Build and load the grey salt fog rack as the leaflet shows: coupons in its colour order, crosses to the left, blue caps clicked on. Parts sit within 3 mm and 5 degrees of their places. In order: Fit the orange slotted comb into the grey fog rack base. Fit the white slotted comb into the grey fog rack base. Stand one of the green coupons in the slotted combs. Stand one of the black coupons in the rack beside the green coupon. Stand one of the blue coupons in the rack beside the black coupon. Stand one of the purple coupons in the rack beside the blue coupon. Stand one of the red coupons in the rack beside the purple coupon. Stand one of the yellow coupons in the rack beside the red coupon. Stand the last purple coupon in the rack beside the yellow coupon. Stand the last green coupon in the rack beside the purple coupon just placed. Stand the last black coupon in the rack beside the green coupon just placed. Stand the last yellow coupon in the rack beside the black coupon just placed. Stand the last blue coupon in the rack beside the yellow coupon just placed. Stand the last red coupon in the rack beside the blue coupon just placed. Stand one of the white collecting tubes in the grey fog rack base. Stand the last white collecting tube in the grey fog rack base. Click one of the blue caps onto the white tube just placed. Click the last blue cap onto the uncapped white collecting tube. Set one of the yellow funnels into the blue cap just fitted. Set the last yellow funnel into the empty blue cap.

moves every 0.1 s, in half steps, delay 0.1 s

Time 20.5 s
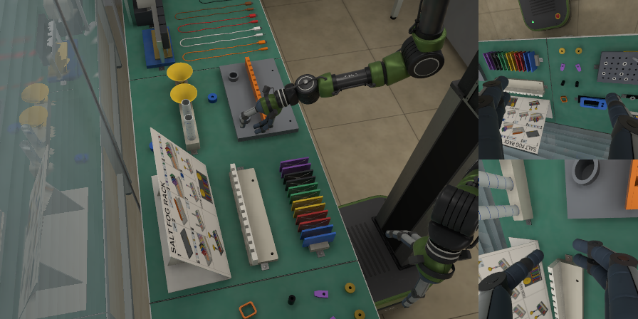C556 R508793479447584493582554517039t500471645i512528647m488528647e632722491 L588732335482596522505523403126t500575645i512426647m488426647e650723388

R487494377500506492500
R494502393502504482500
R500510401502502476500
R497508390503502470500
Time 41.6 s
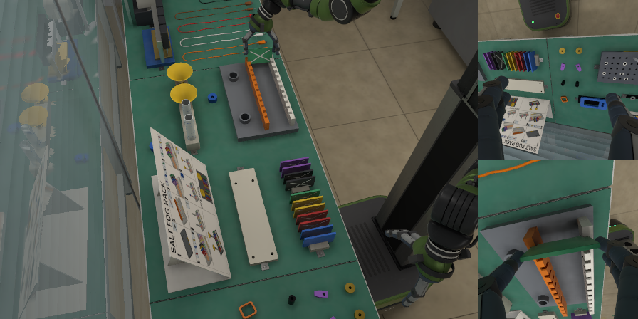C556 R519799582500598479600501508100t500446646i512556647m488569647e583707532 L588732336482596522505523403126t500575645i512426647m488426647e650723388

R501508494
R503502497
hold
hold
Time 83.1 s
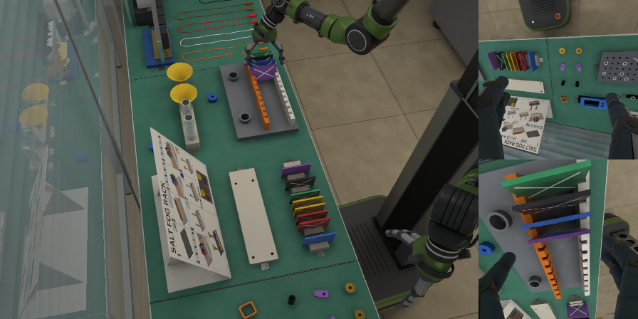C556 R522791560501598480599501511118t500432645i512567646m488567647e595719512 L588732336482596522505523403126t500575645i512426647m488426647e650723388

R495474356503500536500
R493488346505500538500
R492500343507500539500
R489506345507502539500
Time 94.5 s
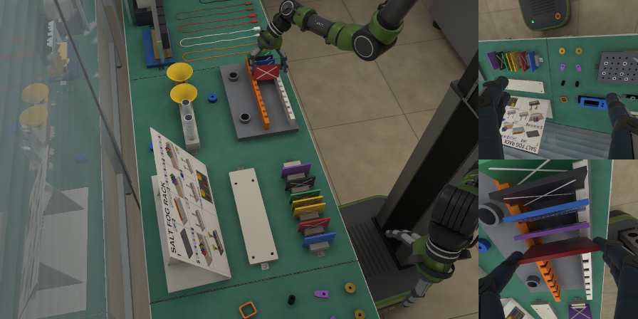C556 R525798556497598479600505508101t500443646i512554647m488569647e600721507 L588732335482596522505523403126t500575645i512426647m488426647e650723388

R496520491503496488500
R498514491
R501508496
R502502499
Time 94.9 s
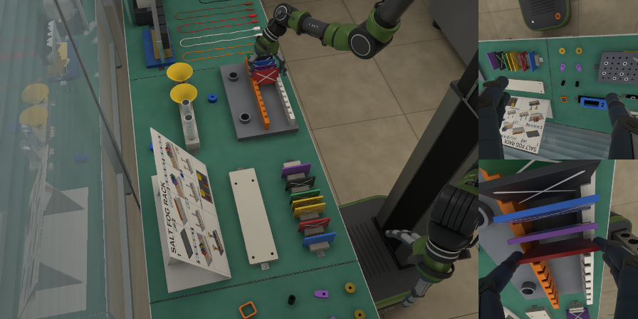C556 R524802555504598480599498510101t500443646i512554647m488569647e597720508 L588732336482596522505523403126t500575645i512426647m488426647e650723388

hold
hold
Rt500490500i500509500
Rt500487500i500511500
Rt500487499i500513498
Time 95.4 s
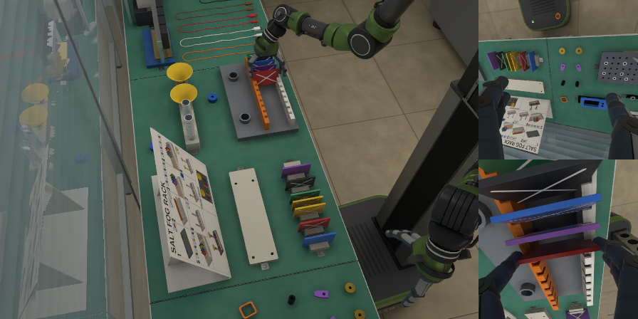C556 R525802555504598480599498510103t500442646i512555648m488569647e597720508 L588732336482596522505523403126t500575645i512426647m488426647e650723388

Rt500492499i500511498
Rt500499500i500504499
Rt500503500i500499500
hold
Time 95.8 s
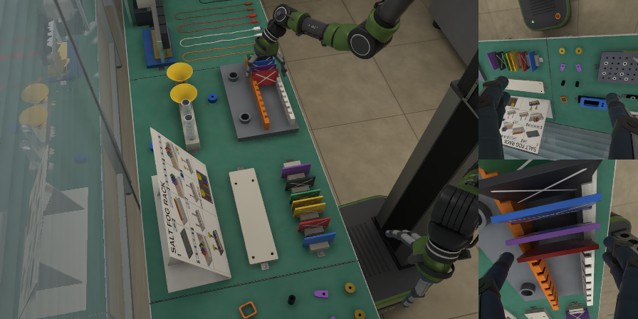C556 R525802555504598480599498510122t500429645i512569646m488569647e597720508 L588732335482596522505523403126t500575645i512426647m488426647e650723388

hold
hold
hold
R500478506t500499500i500501500m500498500
R498456510
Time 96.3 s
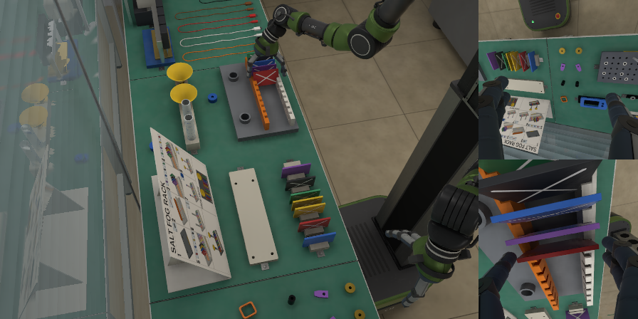C556 R525802555504598480599498510117t500433645i512566646m488569647e597720508 L588732335482596522505523403126t500575645i512426647m488426647e650723388

R495430497500500506500
R494418467502498515500
R493430420504498526500
R494452377508498535500
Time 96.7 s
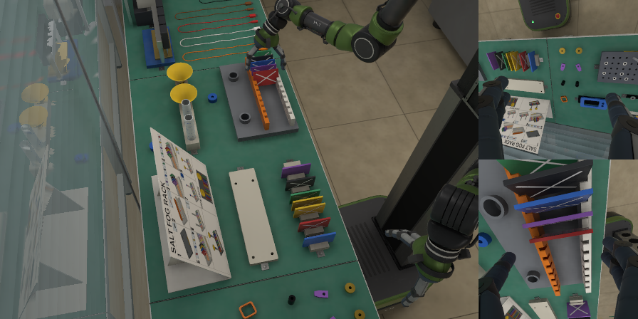C556 R523791553499598482599503511118t500432645i512567646m488567647e600721505 L588732336482596522505523403126t500575645i512426647m488426647e650723388

R491478347508498541500
R489492338510498544500
R485504337512500542500
R485510337510500542500
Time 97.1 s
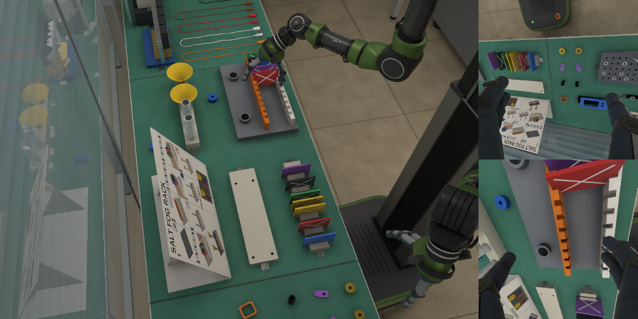C556 R520787528476596487596525513118t500432645i512567646m488567647e616723489 L588732335482596522505523403126t500575645i512426647m488426647e650723388

R489514338511500540500
R499514341509500537500
R512512346508502533500
R525508352505504528500
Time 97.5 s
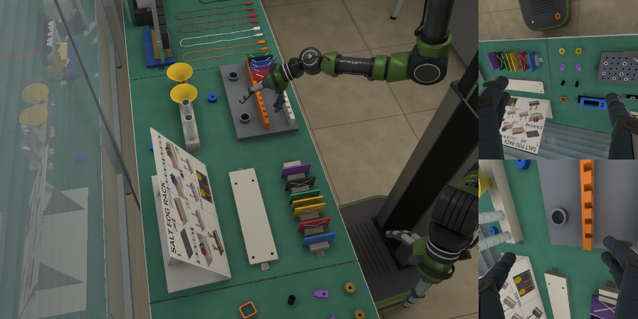C556 R517789500455589494588545516118t500432645i512567646m488567647e635721483 L588733335482596522505523403126t500575645i512426647m488426647e650723387

R536502356503506521500
R545498363500506515500
R550496376501506504500
R552498389500504492500
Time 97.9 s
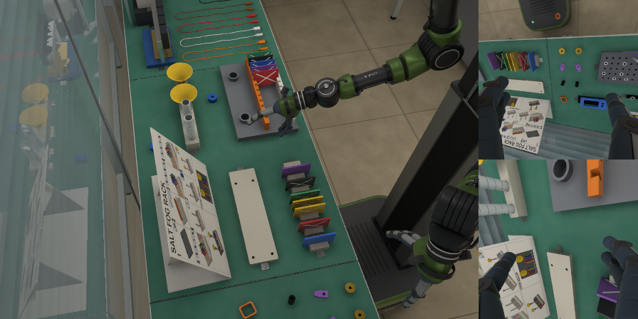C556 R522789475444583498582555514118t500432645i512567646m488567647e645718495 L588732335482596522505523403126t500575645i512426647m488426647e650723387

R558506401502502484500
R564510392504502476500
R572508378508504469500
R579508365510506461500
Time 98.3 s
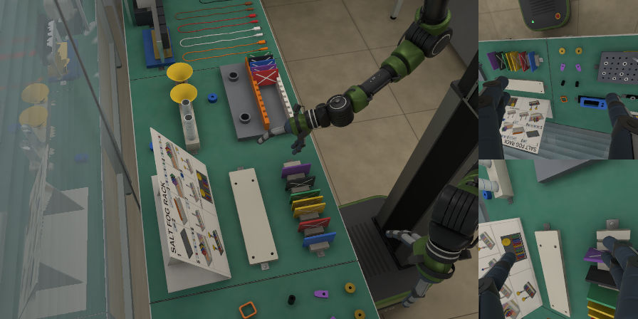C556 R532790457452588500587548513118t500432645i512567646m488567647e640718508 L588732335482596522505523403126t500575645i512426647m488426647e650723388

R583510360513506456500
R581518359516506452500
R576528362517506451500
R563548382516506454500
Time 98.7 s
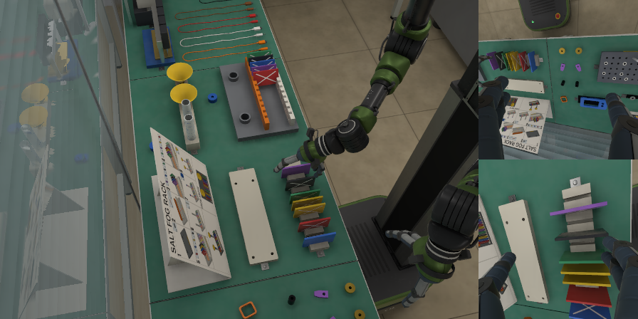C556 R546792433475596510596524512118t500432645i512567646m488567647e623722504 L588732335482596522505523403126t500575645i512426647m488426647e650723388

R548564407512504462500
R528566445506504475500
R513560474
R503552495
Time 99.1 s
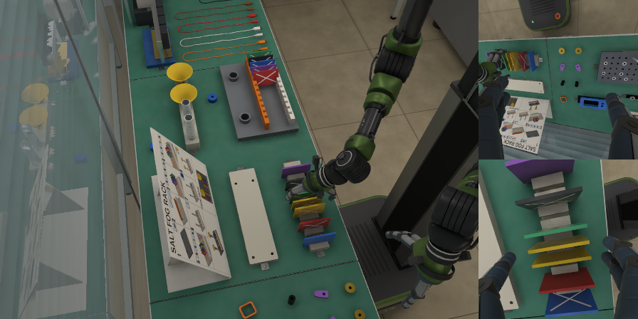C556 R555803419495598517599503511118t500432645i512567646m488567647e612723486 L588733335482596522505523403126t500575645i512426647m488426647e650723388

R502546500
R501530502
hold
R500504502
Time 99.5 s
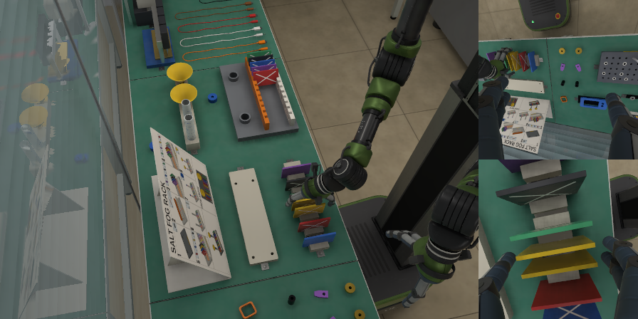C556 R555810418497599517599502510118t500432645i512567646m488567647e610723482 L588732335482596522505523403126t500575645i512426647m488426647e650723388

hold
hold
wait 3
R501500504
hold
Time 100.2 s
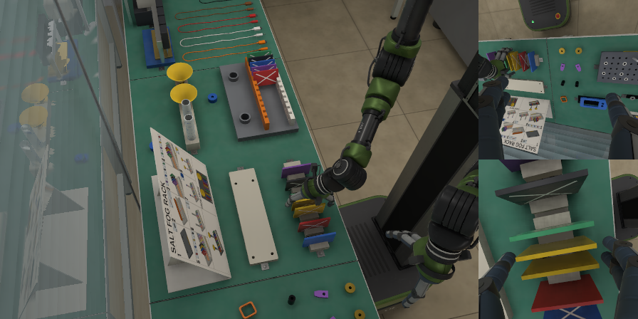C556 R555811418496599517599502510118t500432645i512567646m488567647e610723482 L588733335482596522505523403126t500575645i512426647m488426647e650723388

hold
hold
Rt500508500i500492500m500502500
Rt500511500i500482503
Ri500482502
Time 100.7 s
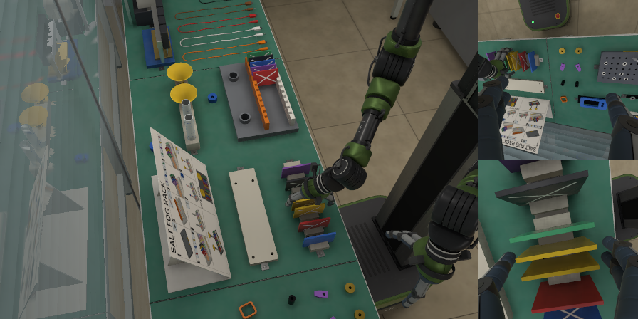C556 R555811418496599517599502510115t500434645i512565646m488567647e610723482 L588733335482596522505523403126t500575645i512426647m488426647e650723388

Rt500505500i500484500
Rt500504500i500486499
Rt500507501i500482500
Rt500511501i500478499
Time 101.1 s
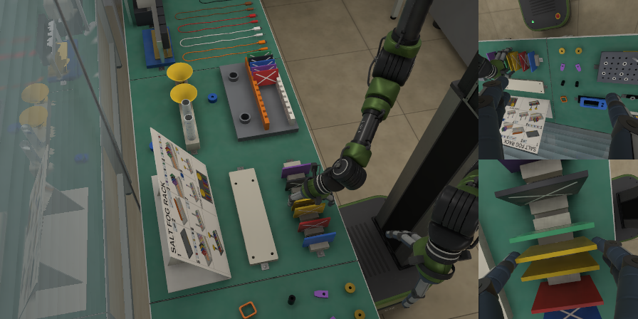C556 R555811418497599517599502510104t500439645i512552647m488569647e610723482 L588733335482596522505523403126t500575645i512426647m488426647e650723388

Rt500514502i500477499
Rt500518502
Rt500521502
hold
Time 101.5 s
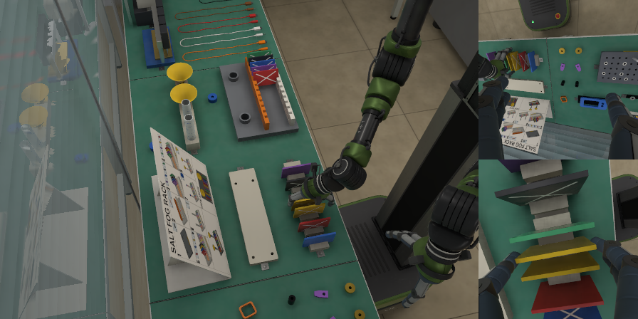C556 R555811418496599517599502510102t500440645i512551647m488569647e610723482 L588733335482596522505523403126t500575645i512426647m488426647e650723388

hold
R501476502
R501452502
R501426502
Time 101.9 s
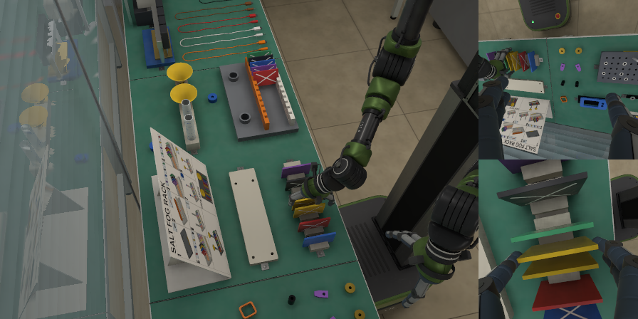C556 R555809418496599517599502510101t500443646i512553647m488569647e610723483 L588733335482596522505523403126t500575645i512426647m488426647e650723388

R499412504
R489402526492502506500
R475402551482506514500
R459422591478502530500
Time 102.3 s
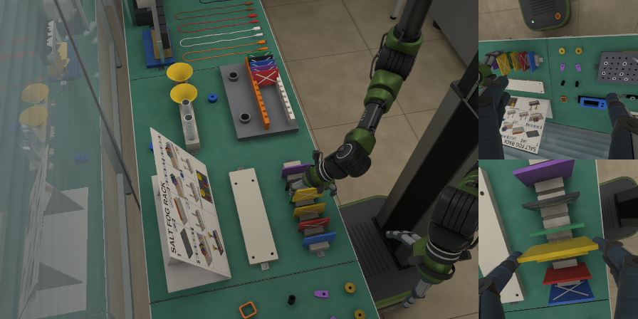C556 R553794420495599514599504509101t500443646i512553647m488569647e613723488 L588733335482596522505523403126t500575645i512426647m488426647e650723388

R444446618478496546500
R433468636482490557500
R426480638485488560500
R423488633490486555500
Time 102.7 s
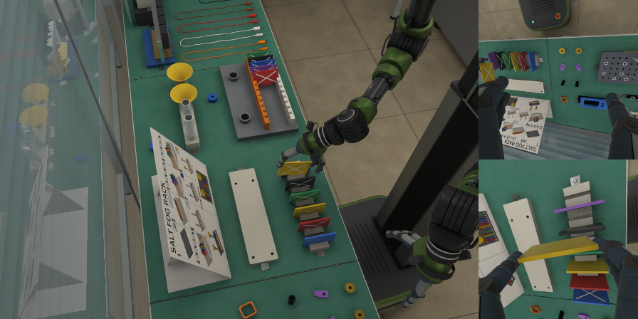C556 R542785440469595501595531509101t500443646i512554647m488569647e626721506 L588732335482596522505523403126t500575645i512426647m488426647e650723388

R425494626494486548500
R436500608498488534500
R448502592500490523500
R455500581502492517500
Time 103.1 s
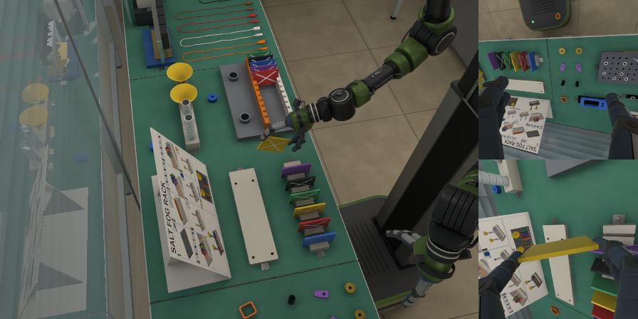C556 R529783460446584494583555514101t500443646i512554647m488569647e642717509 L588732335482596522505523403126t500575645i512426647m488426647e650723388

R455500590504492509500
R451500603506490500500
R456498611505490489500
R466498609503490478500
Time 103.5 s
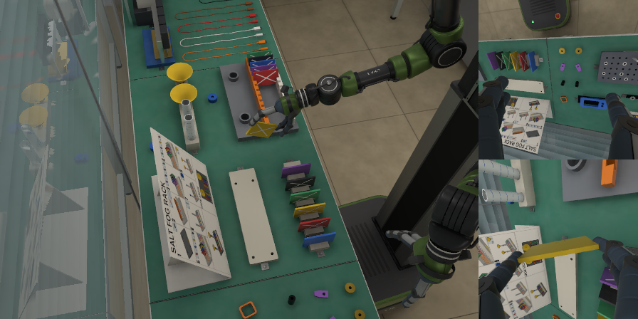C556 R520783476443582492579558520101t500443646i512554647m488569647e647717497 L588732335482596522505523403126t500575645i512426647m488426647e650723387

R484498614500494469500
R500494630497498464500
R515488646493504461500
R527484655493508463500
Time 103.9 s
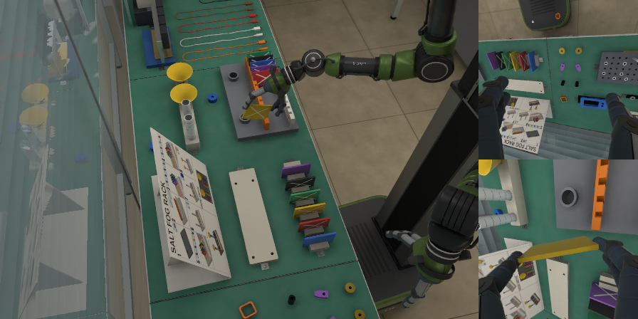C556 R517782496458590490587543522101t500443646i512554647m488569647e639720485 L588733335482596522505523403126t500575645i512426647m488426647e650723388

R532482659492512465500
R534486659492512467500
R531492658489512468500
R522506658489510468500
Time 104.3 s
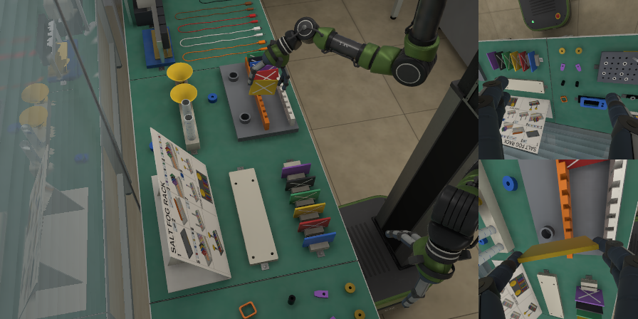C556 R523780524476596486596526515101t500443646i512554647m488569647e625722483 L588732335482596522505523403126t500575645i512426647m488426647e650723388

R515522646491508471500
R509544622494506474500
R505556586497506481500
R503554546
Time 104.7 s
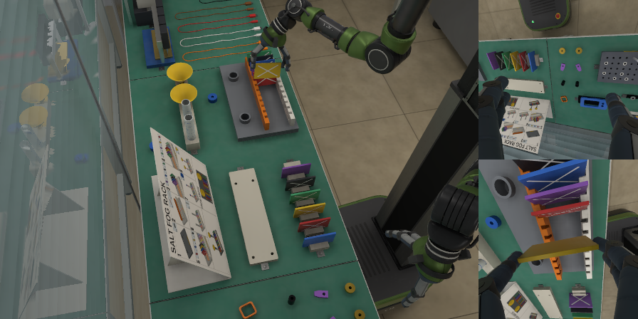C556 R526786548492598481599510508101t500443646i512554647m488569647e609723496 L588732336482596522505523403126t500575645i512426647m488426647e650723388

R504540517
R503522503500500498500
hold
hold
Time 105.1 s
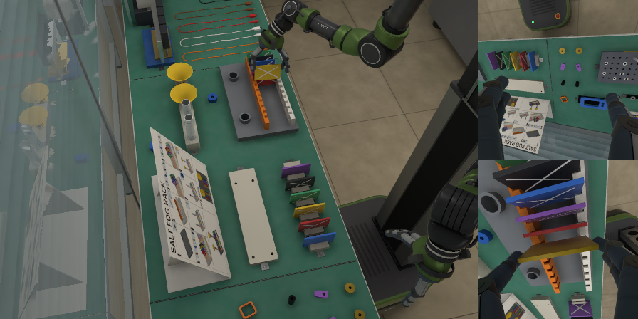C556 R526792552495598481600506507101t500443646i512554647m488569647e604722501 L588732336482596522505523403126t500575645i512426647m488426647e650723388

hold
hold
hold
hold
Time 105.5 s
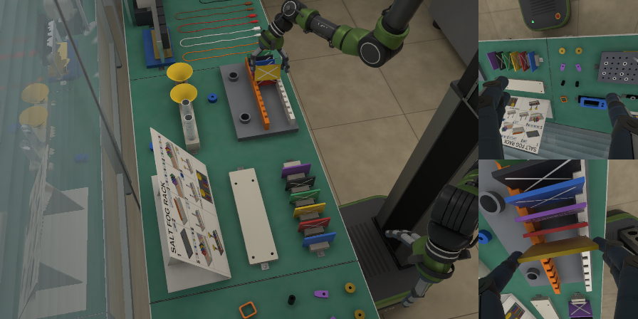C556 R526793552496598481600506507101t500443646i512554647m488569647e604722502 L588732336482596522505523403126t500575645i512426647m488426647e650723388

R503496497
hold
hold
hold
hold
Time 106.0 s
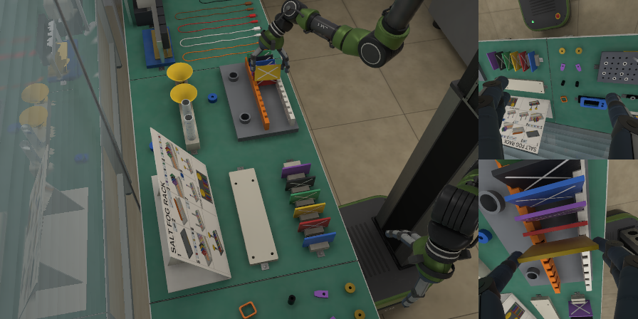C556 R526792551495598481600506507101t500443646i512554647m488569647e604722501 L588732335482596522505523403126t500575645i512426647m488426647e650723388

R502502499498500501500
R500508498496500501500
R501512496
R503512495
R507510496
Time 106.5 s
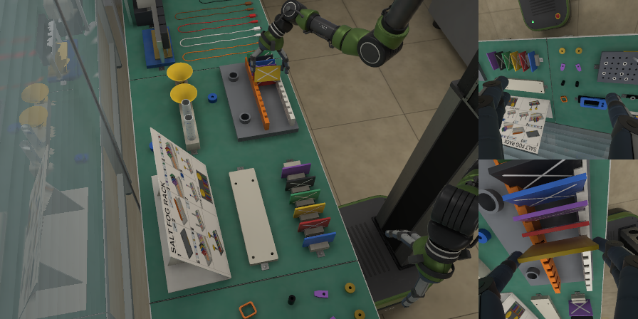C556 R526794551495598479600506507101t500443646i512554647m488569647e604722502 L588732335482596522505523403126t500575645i512426647m488426647e650723388

R511508497
R509510496
R506514493
R500518492501498494500
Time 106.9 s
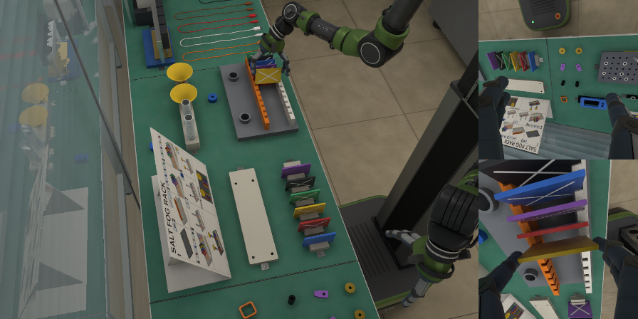C556 R527796550495598479600506507101t500443646i512554647m488569647e604722501 L588732335482596522505523403126t500575645i512426647m488426647e650723388

R499522489502496490500
R497522489503496488500
R496520491503496488500
R498514493
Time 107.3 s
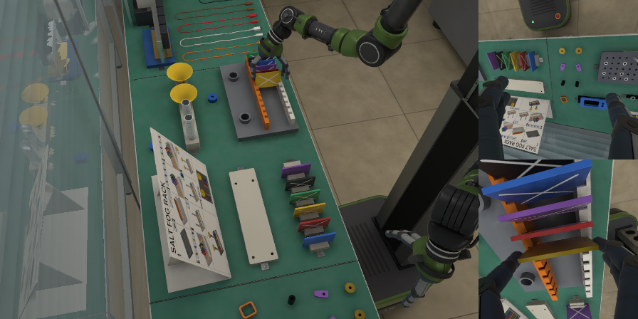C556 R526800549500598480600502509101t500443646i512554647m488569647e603722502 L588732335482596522505523403126t500575645i512426647m488426647e650723388

R499508496
hold
R502500499
hold
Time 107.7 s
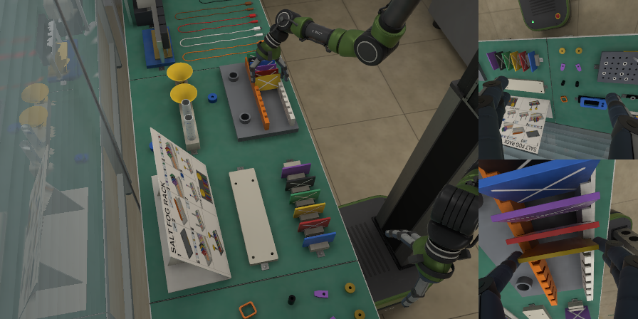C556 R526802548503598481599498510101t500443646i512554647m488569647e601722503 L588732336482596522505523403126t500575645i512426647m488426647e650723388

hold
Rt500487500i500510500
Ri500511499
Rt500486499i500513498
Ri500511498
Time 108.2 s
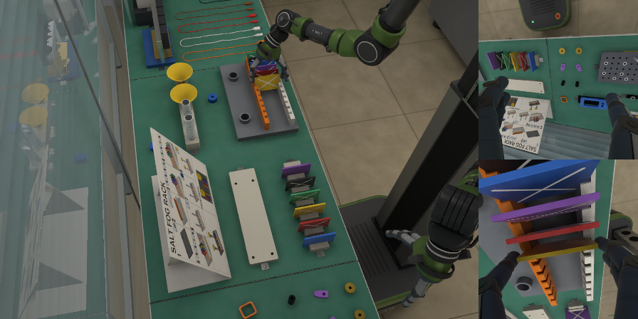C556 R526802548503598481599499510112t500435646i512559648m488569647e601722503 L588732335482596522505523403126t500575645i512426647m488426647e650723388

Rt500500499i500504500
Rt500504500i500500501
Ri500497501
hold
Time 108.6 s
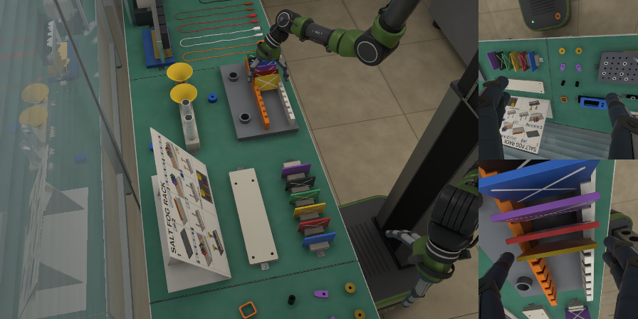C556 R526802548503598481599499510120t500431645i512568646m488569647e601722503 L588732335482596522505523403126t500575645i512426647m488426647e650723388

Rt500501500
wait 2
R500478506t500499500i500501500m500498500
R499456512498502501500
R497430505497512514500
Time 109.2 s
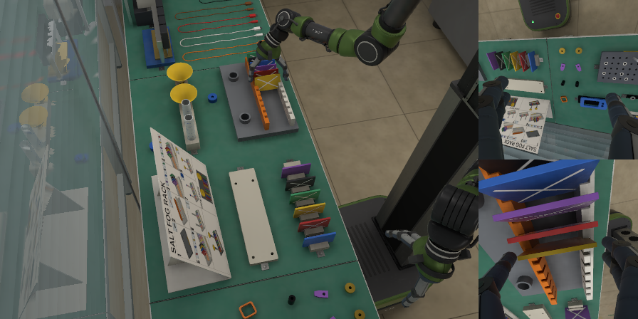C556 R526800548503598481599499510117t500433645i512566647m488568647e601722503 L588732335482596522505523403126t500575645i512426647m488426647e650723388

R497420489493524527500
R498432460490538539500
R500450436486546546500
R497472421483554549500
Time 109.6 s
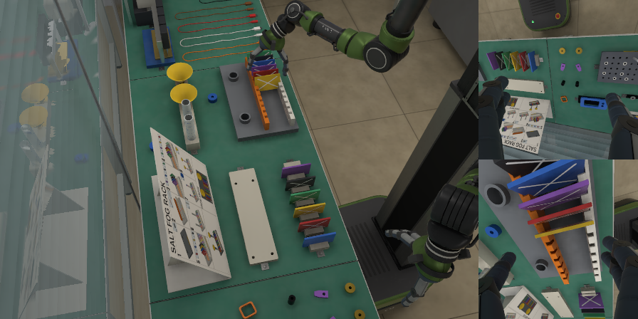C556 R524788545485596478599515494118t500432645i512567647m488567647e608723497 L588732336482596522505523403126t500575645i512426647m488426647e650723388

R494486418481558551500
R487498419480560547500
R481506421479560542500
R477508426479558534500
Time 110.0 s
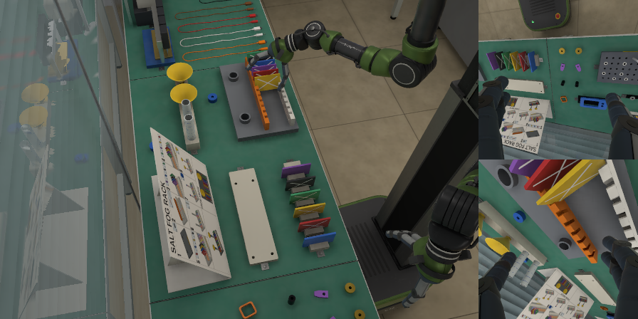C556 R521786531451584479583539460118t500432645i512567647m488567647e623722482 L588733335482596522505523403126t500575645i512426647m488426647e650723388

R475508434479556528500
R478508441479554517500
R483506444481552512500
R494504443479550503500
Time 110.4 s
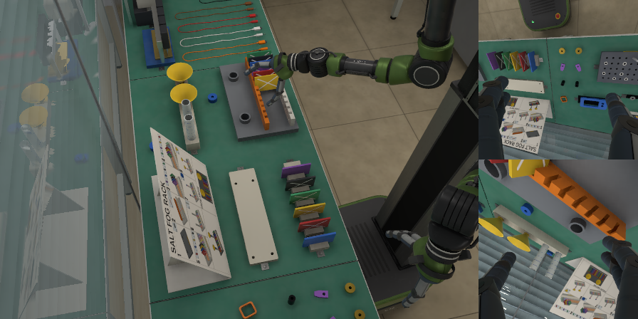C556 R516787520433573489559543431118t500432645i512567647m488567647e635720479 L588732335482596522505523403126t500575645i512426647m488426647e650723388

R503504439474550498500
R517506432467552492500
R525506426459552490500
R530498423453554488500
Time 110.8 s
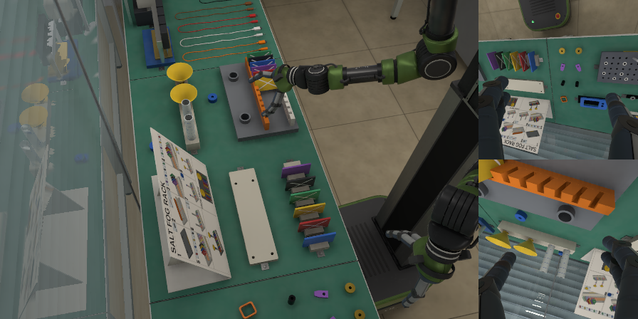C556 R517787509432573498534529411118t500432645i512567647m488567647e640720487 L588732335482596522505523403126t500575645i512426647m488426647e650723388

R534496422448554487500
R538492421446554484500
R540494421447554483500
R542494422447554481500
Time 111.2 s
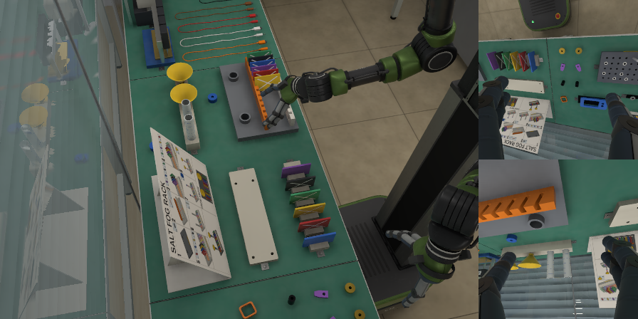C556 R523787495436577496504499400118t500432645i512567647m488567647e641719495 L588732335482596522505523403126t500575645i512426647m488426647e650723388

R544494424448556479500
R546494425450556477500
R545494427451558475500
R543496428453558474500
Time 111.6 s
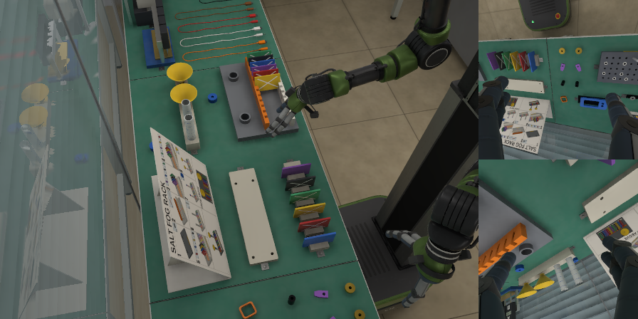C556 R531787481444582492469471409118t500432645i512567647m488567647e637720498 L588732335482596522505523403126t500575645i512426647m488426647e650723388

R542500432453558472500
R539504434456558470500
R537508433456558468500
R534516436459558465500
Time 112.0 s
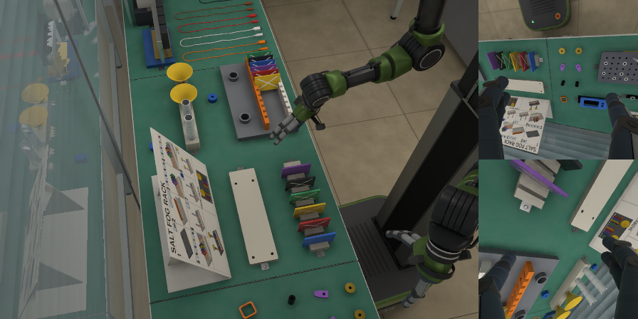C556 R538787469454588487436457436118t500432645i512567647m488567647e633721498 L588732335482596522505523403126t500575645i512426647m488426647e650723388

R530526437462560464500
R527544443465558458500
R523560448470556455500
R515568465483544452500
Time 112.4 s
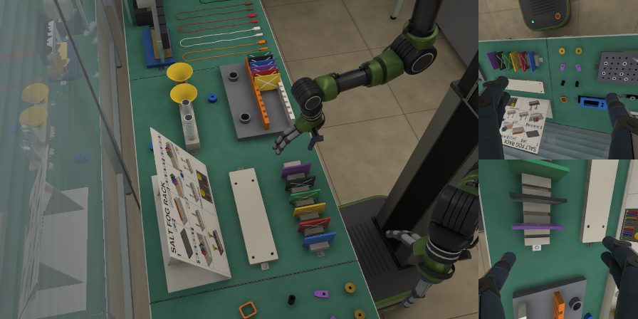C556 R545793457469593480411465472118t500432645i512567647m488567647e627722495 L588732335482596522505523403126t500575645i512426647m488426647e650723388

R507568481495530453500
R500562492502514457500
R499554498505506464500
R498544501505502472500
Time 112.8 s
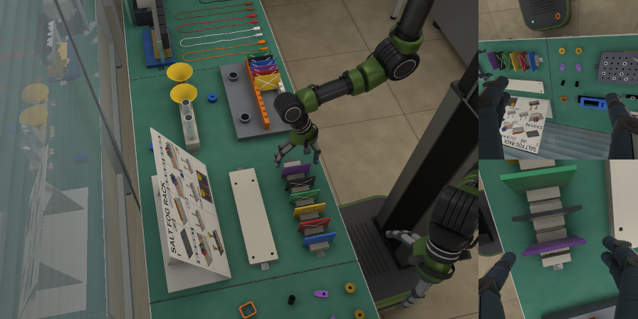C556 R546805453492598480401490489118t500432645i512567647m488567647e614723490 L588733335482596522505523403126t500575645i512426647m488426647e650723388

R500534502503500480500
R500522502501500488500
R501510502501500494500
hold
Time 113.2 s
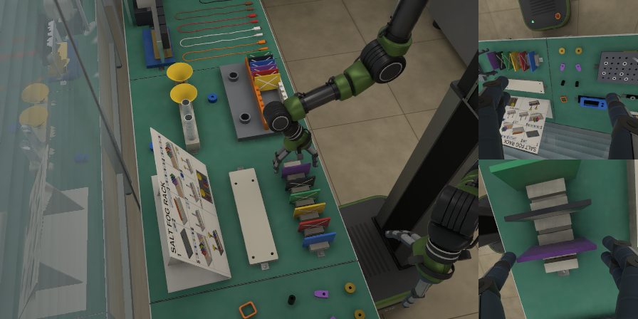C556 R546811453503598482401502489118t500432645i512567647m488567647e603723487 L588733335482596522505523403126t500575645i512426647m488426647e650723388

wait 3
R500498500
hold
R500498500
hold
hold
Rt500511500i500488501m500502500
Ri500484502
